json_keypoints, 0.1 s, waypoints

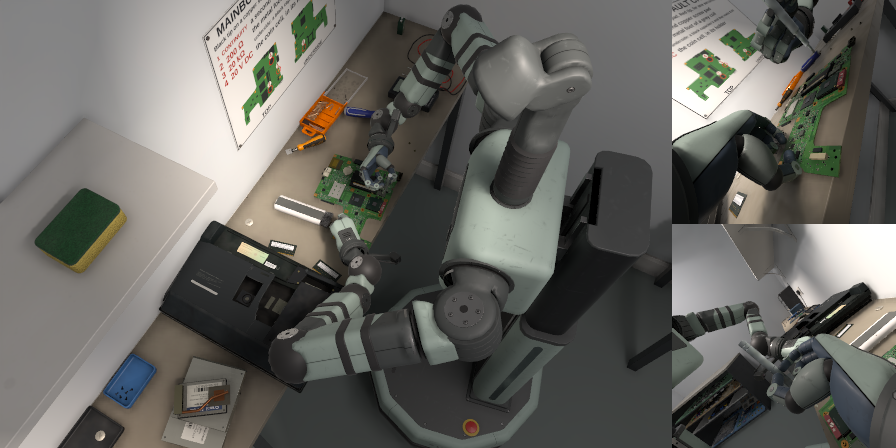R 288 -148 868, -71 71 1, 71 71 0, 0, tips 15 29 91, 16 46 91, 6 37 55, -9 36 49. L 366 -62 758, 26 -33 -91, -56 72 -42, 5, tips 15 -27 89, 15 -53 91, 5 -36 63, -8 -34 56. Base. Camera 153 550 1971, 17 -45 -87, -95 -30 -4
{"right": {"points": [373.2, -233.0, 867.5, 281.1, -155.4, 868.2, 295.6, -140.9, 868.1], "thumb": [15.2, 28.5, 90.8], "index": [15.8, 45.7, 91.5], "middle": [5.7, 37.5, 54.7], "ring": [-8.5, 35.6, 49.0]}, "left": {"points": [335.8, -22.7, 867.4, 359.5, -53.4, 753.2, 373.5, -71.3, 763.6], "thumb": [14.8, -27.0, 89.2], "index": [14.8, -52.7, 91.4], "middle": [5.2, -36.5, 62.8], "ring": [-8.1, -34.0, 55.9]}, "base": [0.0, 0.0, 0.000]}

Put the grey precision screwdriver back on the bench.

{"right": {"points": [399.7, -191.4, 858.5, 283.1, -161.1, 859.8, 290.1, -141.3, 859.7], "thumb": [15.4, 32.3, 89.4], "index": [16.5, 41.9, 89.0], "middle": [5.6, 37.5, 55.5], "ring": [-8.5, 35.6, 48.9]}, "left": {"points": [335.7, -22.6, 865.7, 358.5, -51.6, 750.6, 374.0, -71.9, 762.2], "thumb": [15.1, -23.6, 91.2], "index": [15.0, -52.1, 92.2], "middle": [5.2, -37.3, 62.5], "ring": [-8.1, -33.7, 56.3]}, "base": [0.0, 0.1, 0.000]}
